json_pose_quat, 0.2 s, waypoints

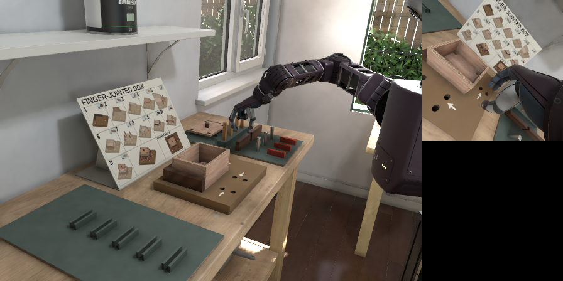R 448 -306 177, 0 0 -100, 96 -28 0, 31, tips 13 18 104, 20 61 105, 5 61 105, -8 34 55, -18 33 50. Base. Camera 412 759 549, 12 -92 -37, -99 -14 5
{"arm": {"position": [0.448, -0.306, 0.177], "rotation": [0.000, -0.800, -0.600, -0.003], "gripper": 0.031, "thumb": [0.013, 0.018, 0.104], "index": [0.020, 0.061, 0.105], "middle": [0.005, 0.061, 0.105], "ring": [-0.008, 0.034, 0.055], "little": [-0.018, 0.033, 0.050]}, "base": [0.000, 0.000, 0.000]}

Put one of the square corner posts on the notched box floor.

{"arm": {"position": [0.448, -0.305, 0.177], "rotation": [0.000, -0.800, -0.600, -0.002], "thumb": [0.013, 0.017, 0.104], "ring": [-0.008, 0.033, 0.055]}, "base": [-0.029, -0.048, 0.052]}
